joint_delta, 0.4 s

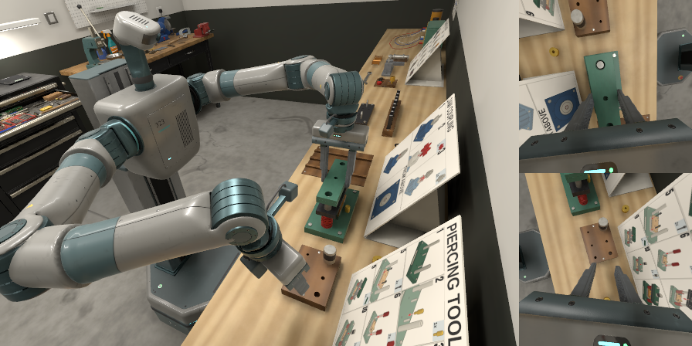R joints 103 53 -91 85 -73 83 -33, 688 -340 128, 15 31 -94, 90 -43 0, 44. L joints 101 8 -85 67 -83 100 -31, 691 -7 128, 0 0 -100, -100 2 0, 54. Torso joints 595. Base. Camera 815 -636 629, -41 70 -59, 89 44 -10

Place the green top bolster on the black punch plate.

R500501500502500499501500 L481506489518489480508490 B500500500
